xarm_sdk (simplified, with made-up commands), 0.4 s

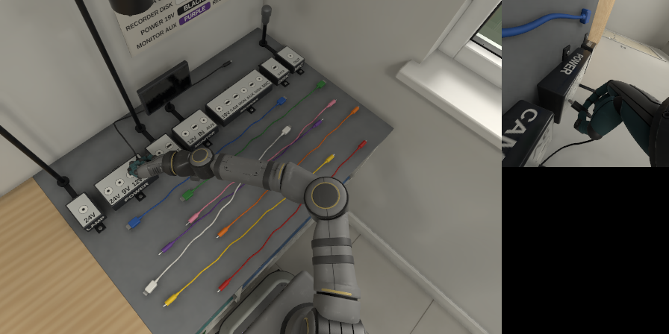R 689 22 865, 90 0 -44, 6 99 12, 1, tips 15 29 90, 15 47 92, 6 38 53. Base. Camera 205 105 1655, 29 -34 -90, -70 -72 5
arm.set_servo_cartesian([688.8, 22.4, 865.1, 164.4, 63.2, 162.8])
arm.set_gripper_position(9)
arm.move_thumb(14.8, 28.9, 90.3)
arm.move_index(15.4, 47.1, 92.1)
arm.move_middle(5.6, 37.7, 52.9)
base.move(0.0, 0.0, 0.0)

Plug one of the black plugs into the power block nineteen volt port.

arm.set_servo_cartesian([688.3, 22.2, 869.9, 164.4, 63.1, 162.8])
arm.set_gripper_position(1)
arm.move_thumb(18.8, 51.9, 75.2)
arm.move_index(20.4, 26.2, 75.1)
arm.move_middle(5.6, 37.7, 53.0)
base.move(-0.1, 0.0, 0.0)
